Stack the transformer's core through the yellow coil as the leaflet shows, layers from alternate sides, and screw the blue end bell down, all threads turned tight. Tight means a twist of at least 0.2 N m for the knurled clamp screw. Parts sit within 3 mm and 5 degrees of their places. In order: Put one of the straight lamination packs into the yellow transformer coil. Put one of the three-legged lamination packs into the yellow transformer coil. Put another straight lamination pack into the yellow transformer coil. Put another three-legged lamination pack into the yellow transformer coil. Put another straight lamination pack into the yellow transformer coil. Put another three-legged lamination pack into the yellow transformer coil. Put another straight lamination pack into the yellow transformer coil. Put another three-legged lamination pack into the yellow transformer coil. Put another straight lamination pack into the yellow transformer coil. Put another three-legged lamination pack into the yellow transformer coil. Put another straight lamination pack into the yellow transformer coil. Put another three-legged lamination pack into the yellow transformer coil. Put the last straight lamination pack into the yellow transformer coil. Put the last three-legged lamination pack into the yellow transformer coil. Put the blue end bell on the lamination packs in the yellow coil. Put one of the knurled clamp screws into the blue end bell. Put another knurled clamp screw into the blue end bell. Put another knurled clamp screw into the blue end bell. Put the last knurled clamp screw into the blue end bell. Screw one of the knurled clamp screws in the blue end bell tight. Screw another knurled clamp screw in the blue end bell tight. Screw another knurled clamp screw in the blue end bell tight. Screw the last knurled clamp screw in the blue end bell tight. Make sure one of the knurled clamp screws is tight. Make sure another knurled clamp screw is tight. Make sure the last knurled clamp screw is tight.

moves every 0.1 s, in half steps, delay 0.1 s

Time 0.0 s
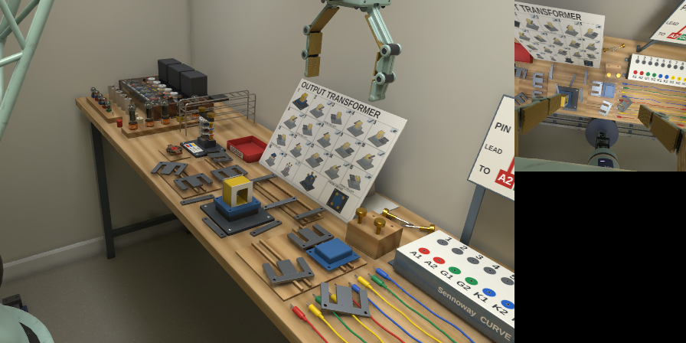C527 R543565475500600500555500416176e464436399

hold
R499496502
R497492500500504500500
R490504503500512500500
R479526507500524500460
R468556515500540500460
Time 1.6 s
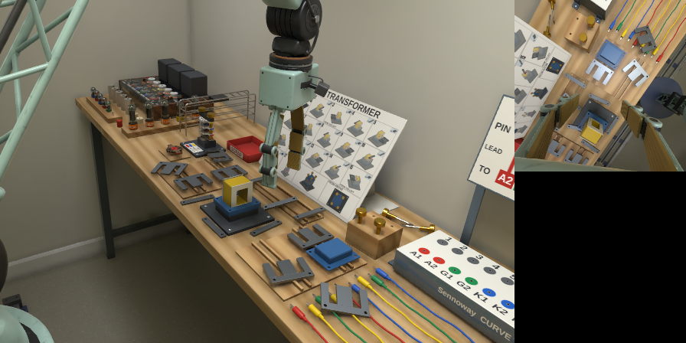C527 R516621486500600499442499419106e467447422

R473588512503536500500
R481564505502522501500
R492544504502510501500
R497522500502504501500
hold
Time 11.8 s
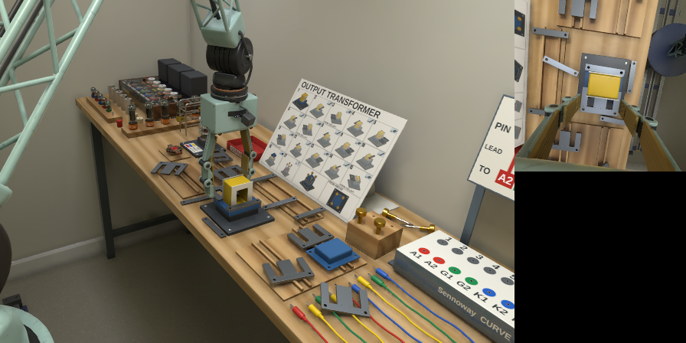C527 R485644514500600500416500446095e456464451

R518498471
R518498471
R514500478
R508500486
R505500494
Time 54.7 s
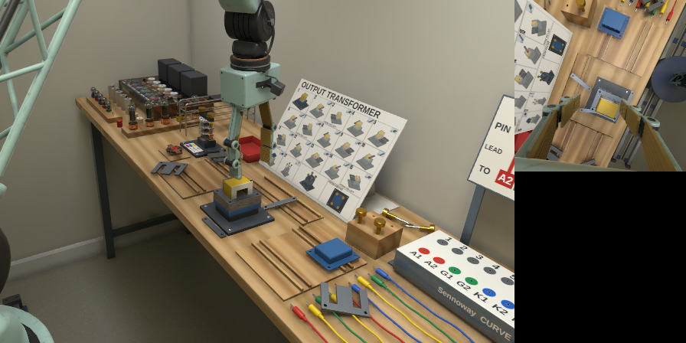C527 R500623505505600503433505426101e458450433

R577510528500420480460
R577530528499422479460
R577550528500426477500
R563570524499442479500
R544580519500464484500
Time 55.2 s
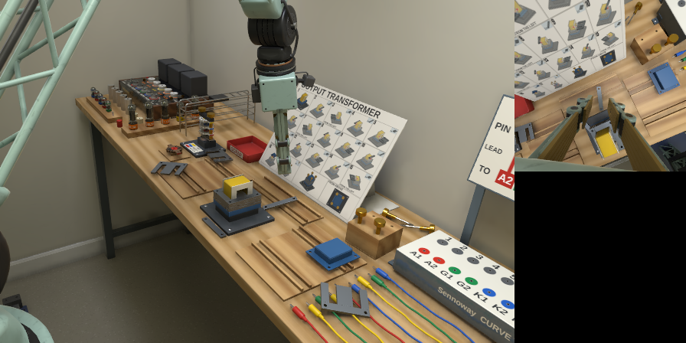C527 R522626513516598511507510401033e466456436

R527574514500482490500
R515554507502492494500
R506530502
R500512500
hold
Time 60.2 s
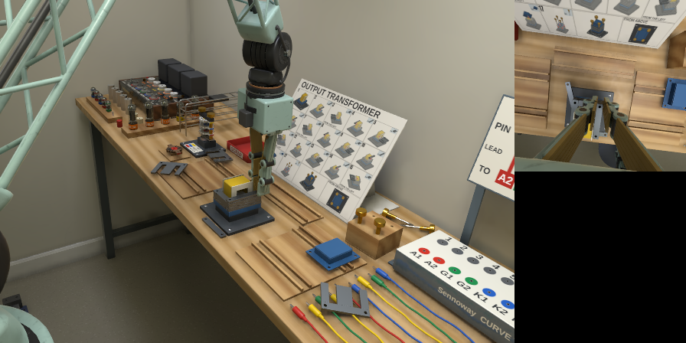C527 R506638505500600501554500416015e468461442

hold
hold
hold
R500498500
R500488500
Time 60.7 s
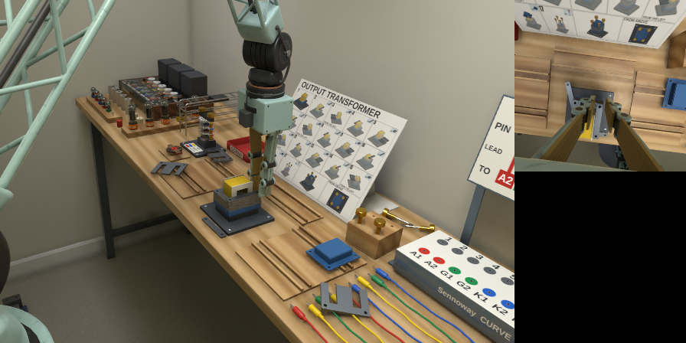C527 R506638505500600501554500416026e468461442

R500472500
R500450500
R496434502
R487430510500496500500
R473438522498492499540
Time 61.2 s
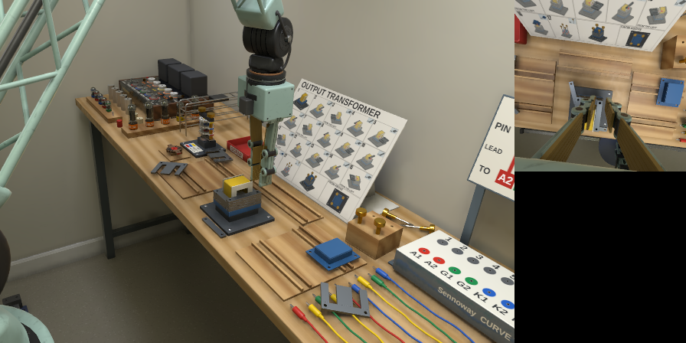C527 R506631505500600501554501416026e464456437

R449456542500486497540
R424472558501480496540
R409484571502474494540
R401490577502472494540
R399496581504472495540
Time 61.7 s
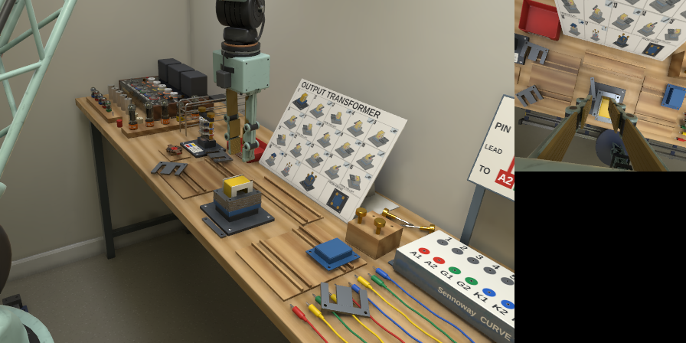C527 R490618516504600502566499425050e451451438

R399502581504472495540
R400504579505472494527
R399508581505472494500
R397514579504472495500
R400520579504472495500
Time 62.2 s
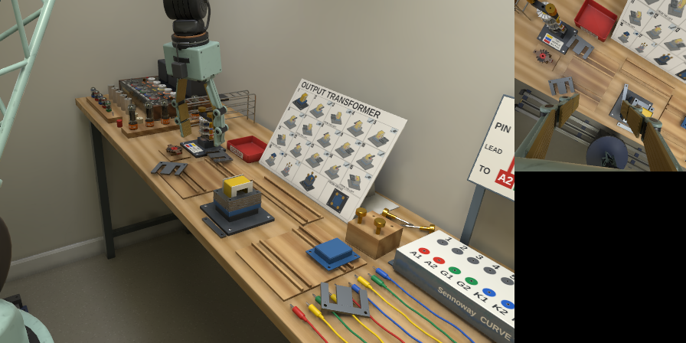C527 R466617535510599505581495442106e434455448

R402530576504472495500
R410542572504474495500
R430560560504480495500
R454572543502486497500
R477580526503490500500
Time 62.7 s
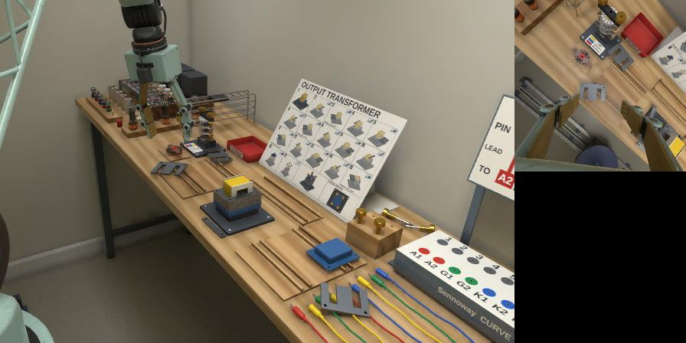C527 R439627557515599508593489464106e419465462

R496580512
R506560505
R509540502
R506518499
hold
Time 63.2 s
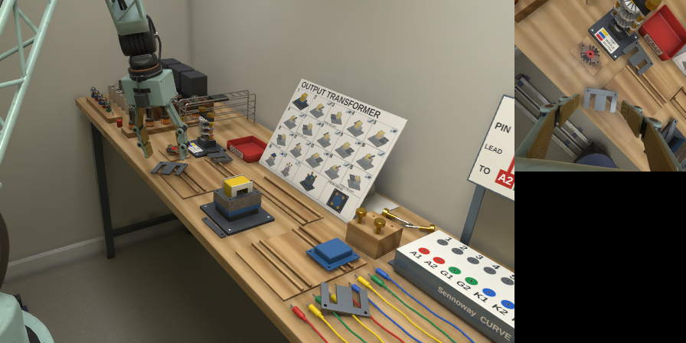C527 R436644561515598509594488469106e418475472

hold
R500500500
hold
R502504501
R503512502
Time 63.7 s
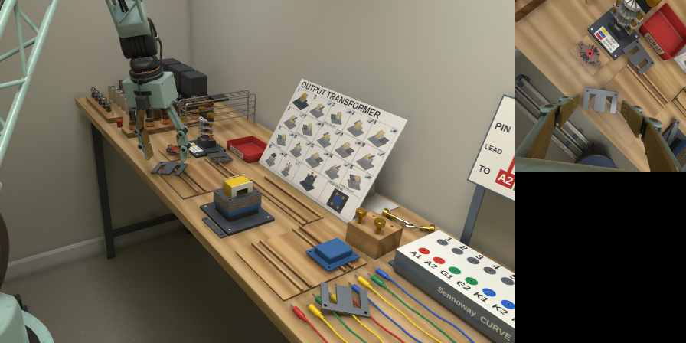C527 R437645561515598510594489468106e418475472

R506524502
R506532502
R505532504
R503524502
R502514501
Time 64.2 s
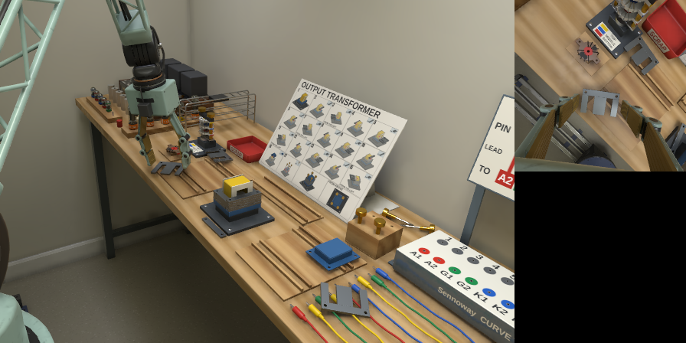C527 R438650561515598509594489468106e419480475

R500506500
R500504500500500500484
hold
hold
hold
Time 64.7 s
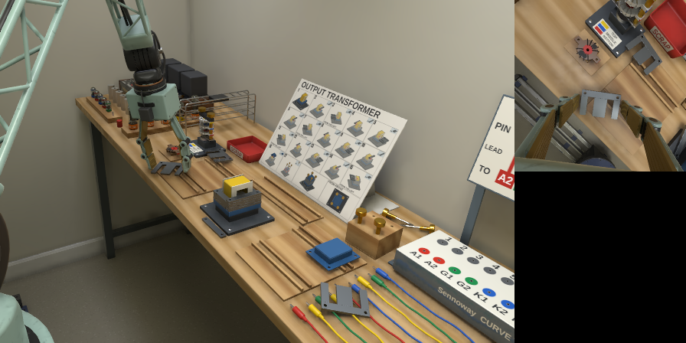C527 R438653562515598509594489468101e420481476

hold
hold
R500492500500500500493
R498480499500500500504
R510462487499494502500
R526450470496484502500
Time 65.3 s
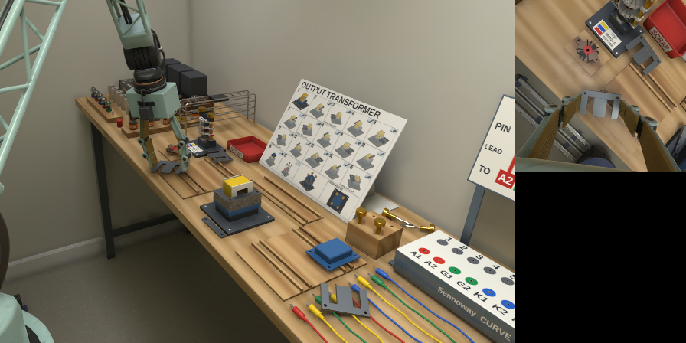C527 R438652561515598509594489468095e419480475

R550448450492470504500
R572454432489458504500
R586466420488452506500
R589474415488450506500
R588480417488450506500
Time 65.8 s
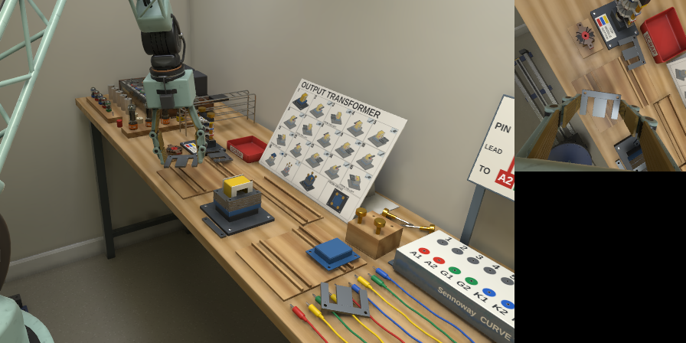C527 R452640547509599508600491499095e430468463

R588486417488450506500
R587490418489452504500
R579496425489456504500
R566500435492464504500
R547504456493476502500
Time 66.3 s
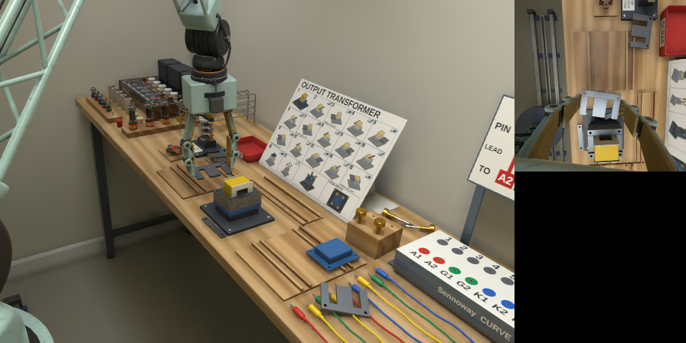C527 R475636526501600503590498543095e448462452

R529506472496486499500
R513504487
R504502495498498499500
hold
R500500500
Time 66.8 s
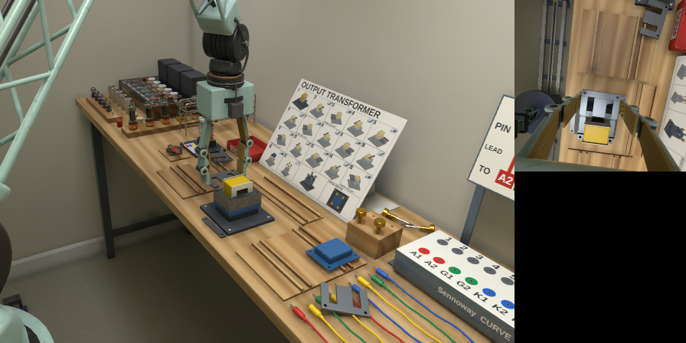C527 R482638519500600500584500555095e453462450

hold
R502502497
R502506494498500499500
R505506491
R506502489
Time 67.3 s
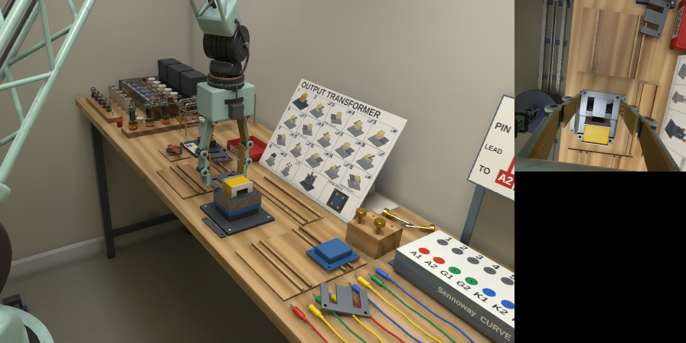C527 R483638518500600500584500555095e453462450

R511500486
R514498483
R517498475
R518498471498500499500
R519500469
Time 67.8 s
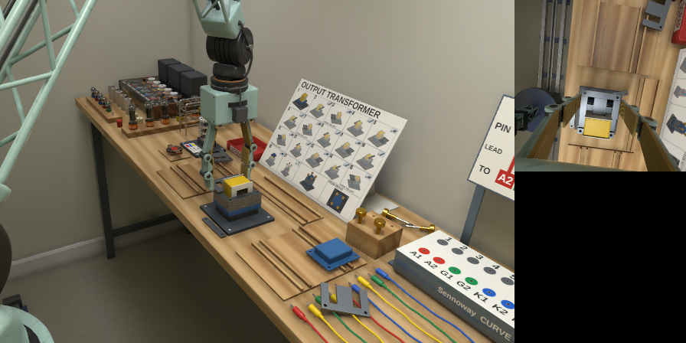C527 R485639514500600500584500555095e455461448

R518498471
R516500477
R511502483
R505500491
hold
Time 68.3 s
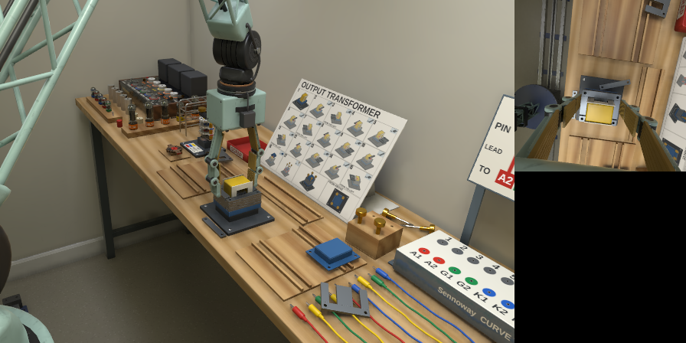C527 R490639507500600500584500555095e458459445

hold
hold
R500500503
R500502503500500500510
hold
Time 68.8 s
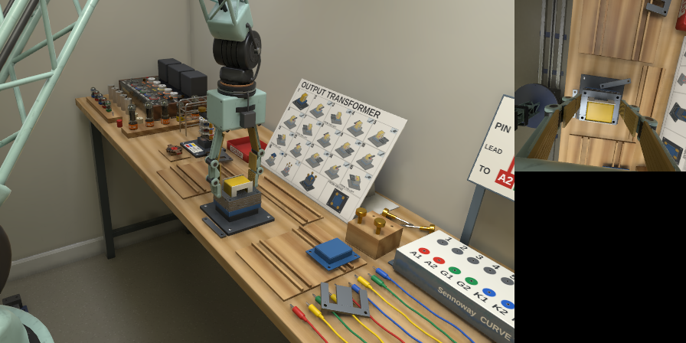C527 R490639507501600499584500555095e458459445

R500500500
hold
R500498500
R500488500
R499472502500502500500
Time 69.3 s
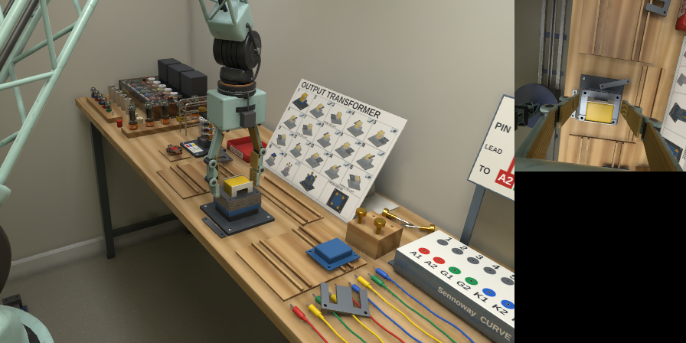C527 R490639507501600499584500555106e458460445

R502448507500512500500
R506430515500522500460
R511430529500540500460
R515442542502558501460
R518464552502570501460
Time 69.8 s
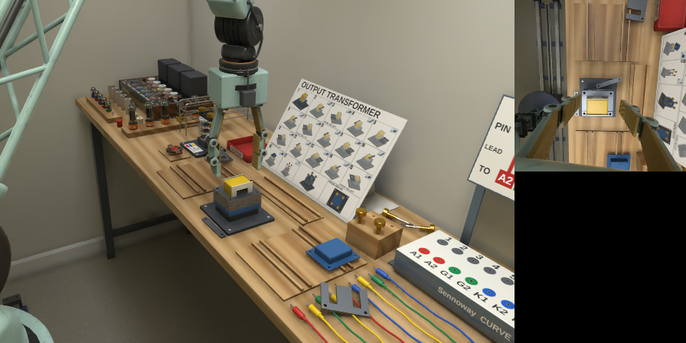C527 R491625510501600500592499540091e455454439

R521482554500578500460
R521508557500580500463
R523530559502580501500
R519556553503572500500
R517574546503562500500
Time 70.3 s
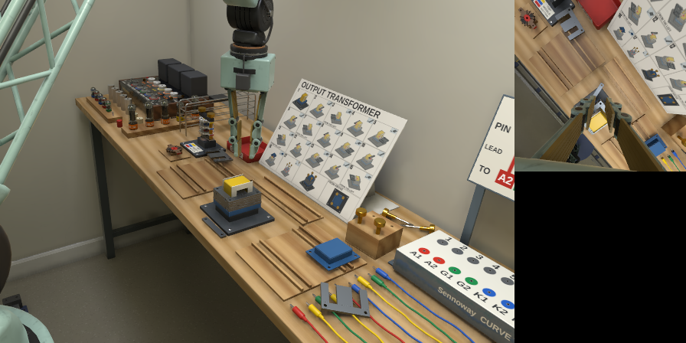C527 R496622525500600499596500471026e458460446

R511584531503544500500
R508580519504526498500
R504564508504512498500
R500542503
R500520500
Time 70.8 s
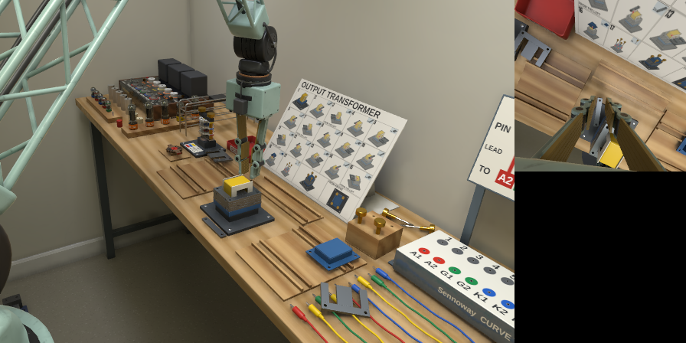C527 R499642532499600499579500439026e463474458

R498506499501500498500
hold
hold
R500508500
R502518501
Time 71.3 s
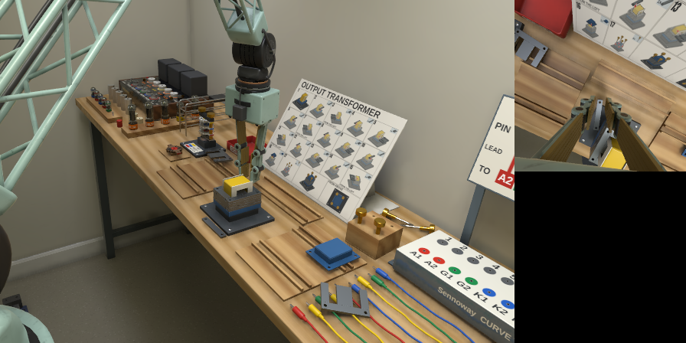C527 R499644532500600500579500439026e463474459

R502530501
R500536500
R500530500
R500520500
R500510500
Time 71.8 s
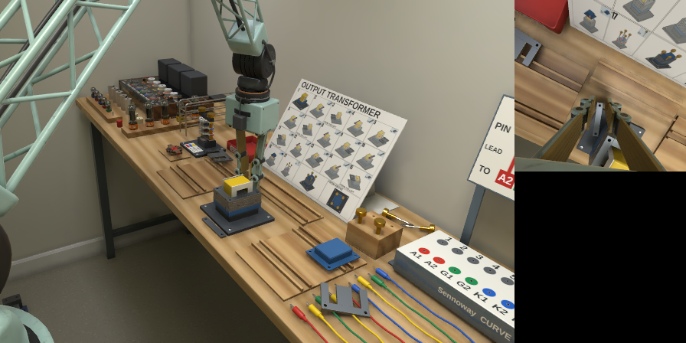C527 R499651533500600500579500439026e465479462

hold
R500502500
R500500500500502500484
hold
R500500500500500500500
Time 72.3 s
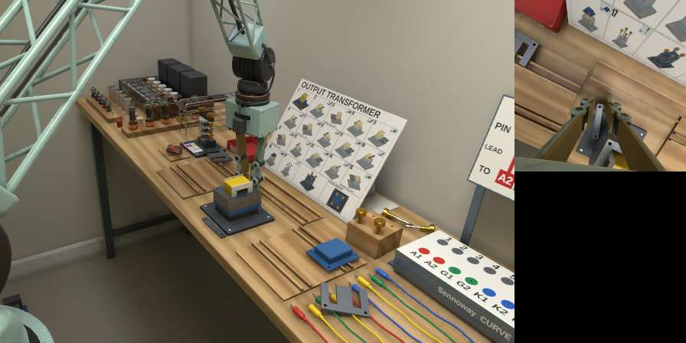C527 R499653533500600500579500438026e465479462

hold
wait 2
R500498500500500500494
R500492500
R496484505
R487480520
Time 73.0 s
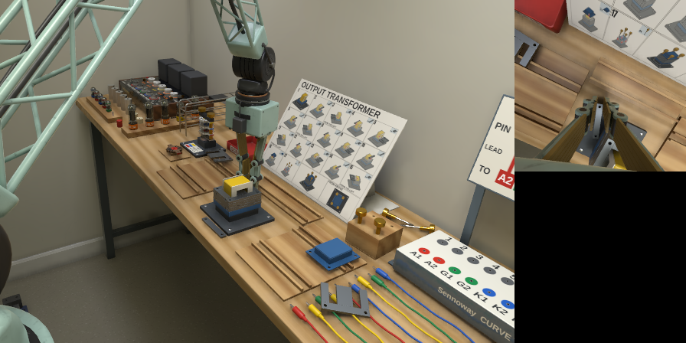C527 R499652533500600500579500438015e465479462

R476478534
R474470530500506500500
R477458513500514500500
R487446477502524501500
R498442448502530501500
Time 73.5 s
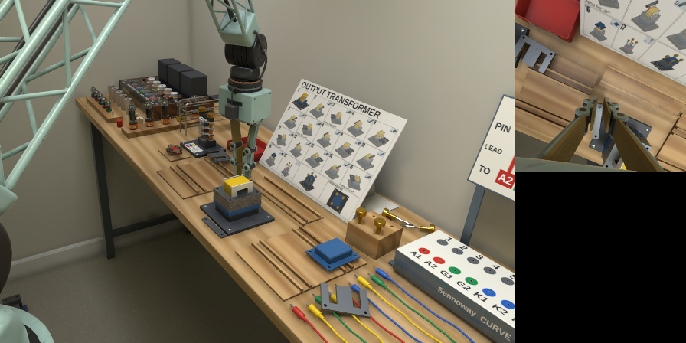C527 R494645538501600500575499434015e460476462

R507448429500532503500
R510460432498528503500
R511480447496520502500
R509494466494512501500
R505504484
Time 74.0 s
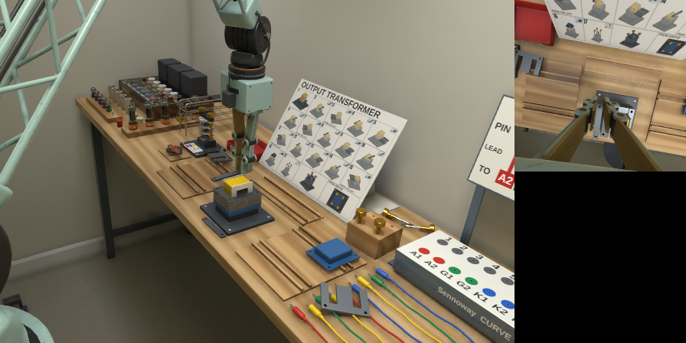C527 R495633524500600502558502418015e459463448

R502502494497502500500
hold
hold
R505508494
R508516486
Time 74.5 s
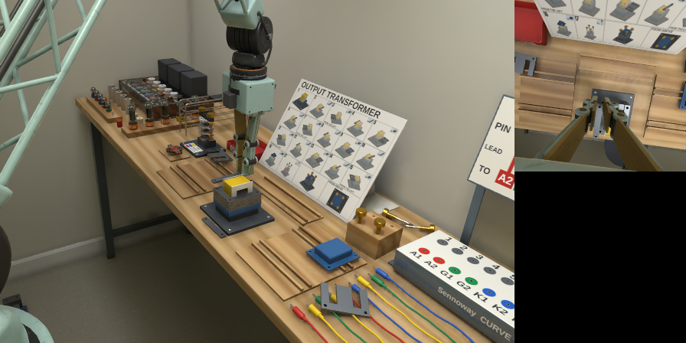C527 R496633521500600500554500416015e460463448

R508520486
R506516489500502500500
R504508495
hold
hold
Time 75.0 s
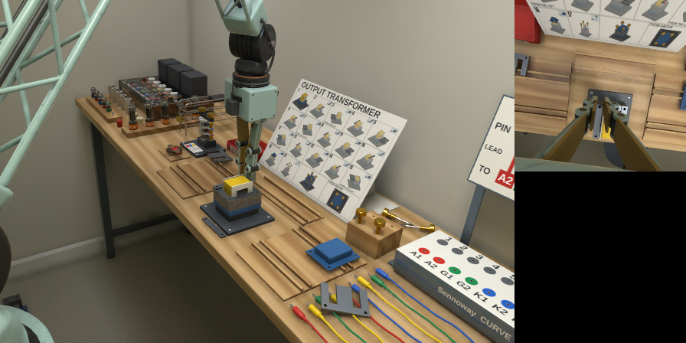C527 R497637518500600500554501416015e462464448

R500504500500500500511
hold
hold
hold
R500492500
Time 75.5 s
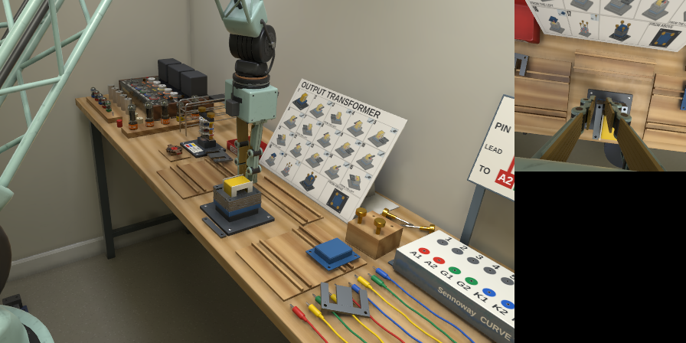C527 R498637518500600500554500416026e462464449

R500480500
R501466496500498500500
R506454489500496500500
R518450468502492501500
R531454441503486502500
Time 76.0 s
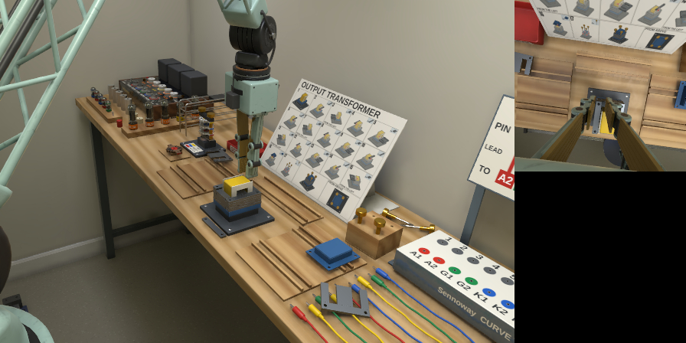C527 R498631517500600501555500416026e460460445

R545466416505478504540
R553474397505474504540
R558482388505472504540
R559490386503472502540
R559498386504470501540
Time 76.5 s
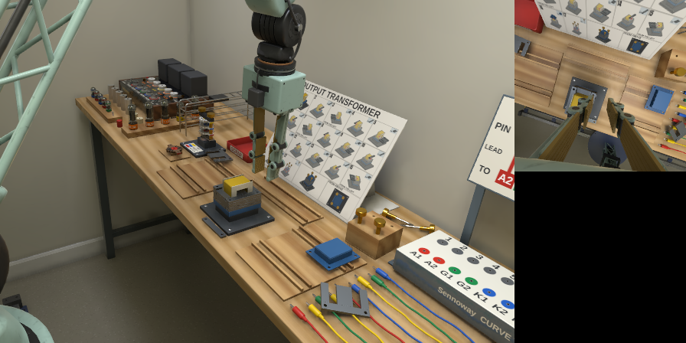C527 R508622498498600505568506427036e466449426

R559500383504470501540
R559504383504470501534
R559510386503470500500
R559514386503472500500
R559518386503472500500
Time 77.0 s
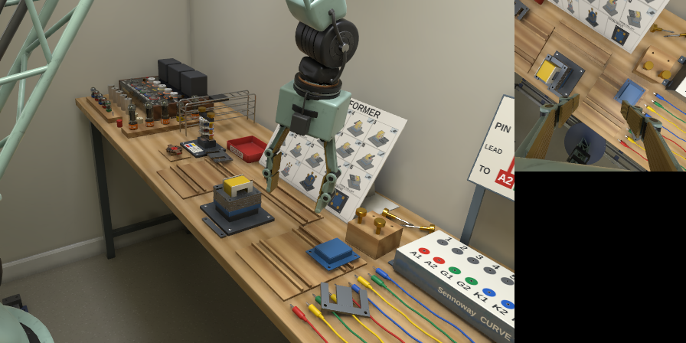C527 R526622464493599512587512452106e477445407

R559526386504470498500
R558532390504470498500
R557540392504472498500
R553550397504474498500
R542560414504476498500
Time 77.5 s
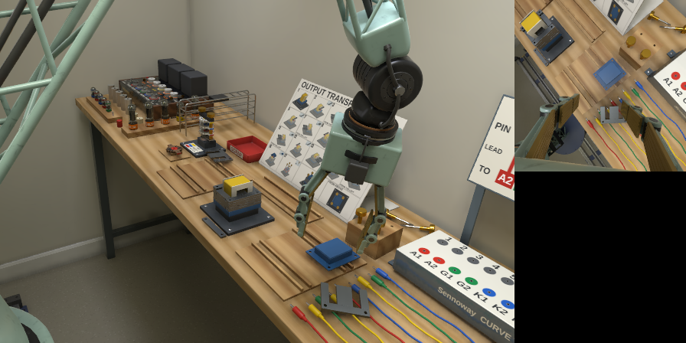C527 R542629434489598517597514478106e493447390

R530566439502482497500
R516560467500488497500
R505546487
R501528498
hold
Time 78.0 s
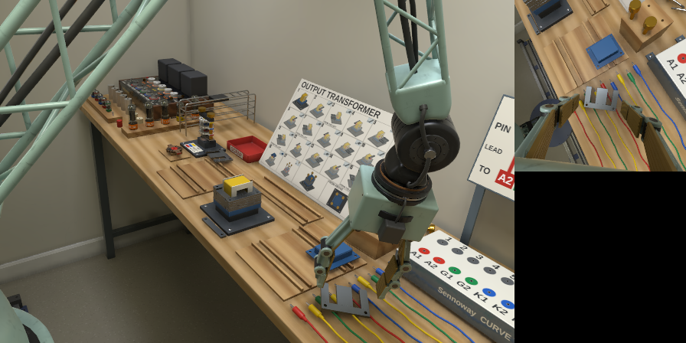C527 R549644420487597520599515493106e509457384

hold
hold
R498516503498500499500
R498532506497500498500
R498538506
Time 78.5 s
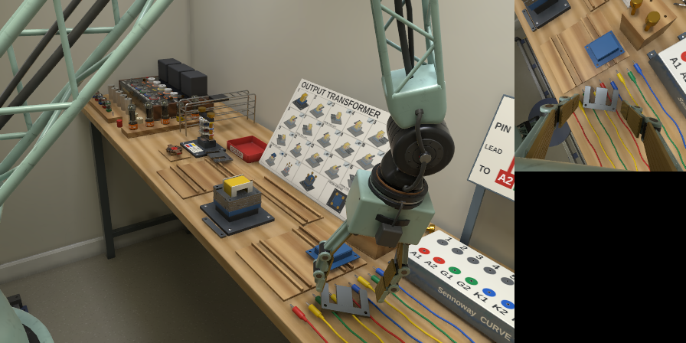C527 R549645420488597519599513493106e510458386

R498530506
R498518503
R499510502501500498484
hold
hold
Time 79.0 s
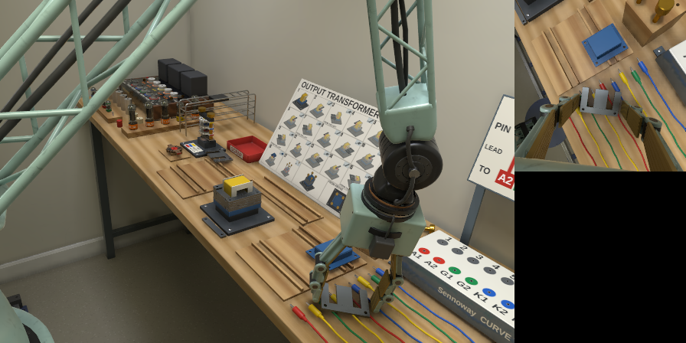C527 R548653421489598518599512493106e513462389

hold
hold
hold
R500498500500500500493
R500488500500500500504
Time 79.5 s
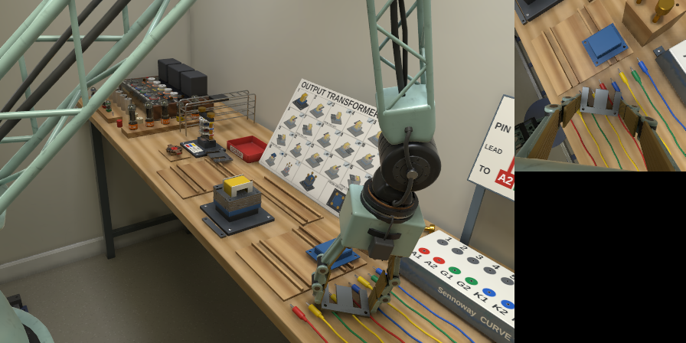C527 R548653421489598518599512493095e513462389

R499474502
R489460517498494499500
R475454539498488496500
R455456567495482493500
R440462586495478493500
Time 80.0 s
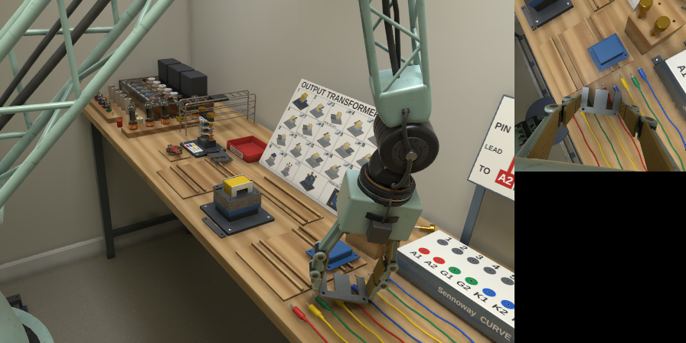C527 R545646425490598517599511497095e507457390

R434470601495474493500
R431474604495470493500
R430478605497470495500
R428482604497472495500
R427486606498472496500
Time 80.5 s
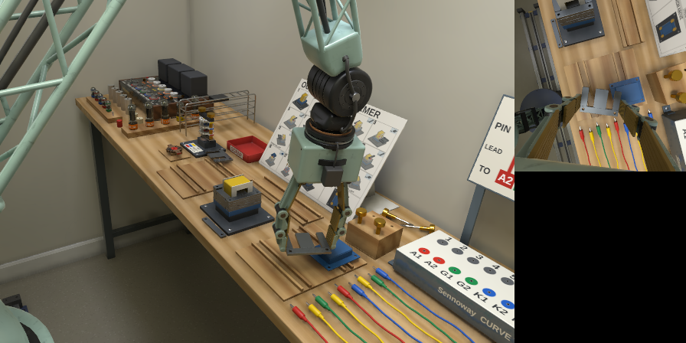C527 R530639448494599509598504518095e487451408

R427488606498470496500
R430490605497472498500
R431494601497474498500
R441498588497478498500
R452500571498482499500
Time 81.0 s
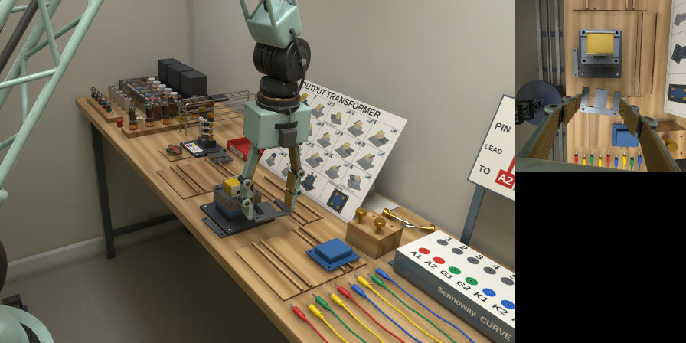C527 R509635478499600501589500545095e470452426

R469502549500488500500
R481504531502492501500
R492504514
hold
hold
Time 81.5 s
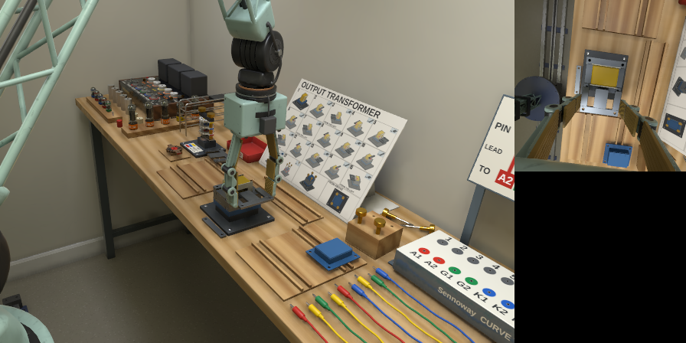C527 R500636491500600499584500554095e464454435

hold
R499502502501500498500
R496506505500500497500
R494506508
R494502511
